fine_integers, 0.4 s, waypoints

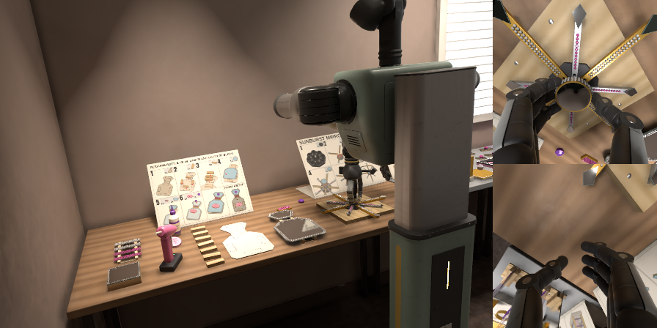R 429 -341 86, -1 1 -100, 70 71 0, 21, tips 0 -20 145, 23 18 146, 0 18 146, -23 19 147. L 371 -82 56, -1 0 -100, -69 72 1, 51, tips 0 33 145, 23 -29 146, 0 -36 147, -23 -27 146. Base. Camera -828 753 605, 92 -29 -25, -32 -94 -10
42932,-34094,8602,-11933,-28973,-56,2078,0,-2002,14458,2303,1814,14639,0,1846,14606,-2303,1858,14666,37093,-8232,5647,11695,-29105,-65,5102,0,3282,14458,2303,-2872,14601,0,-3589,14670,-2303,-2749,14570,0,0,0

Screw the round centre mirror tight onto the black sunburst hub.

42939,-34098,8596,-11935,-28979,-41,2092,0,-2068,14467,2303,1824,14634,0,1856,14601,-2303,1846,14671,37088,-8242,4563,11701,-29145,32,3636,0,1808,14130,2303,-2245,14501,0,-2060,14390,-2303,-2295,14474,0,4,0
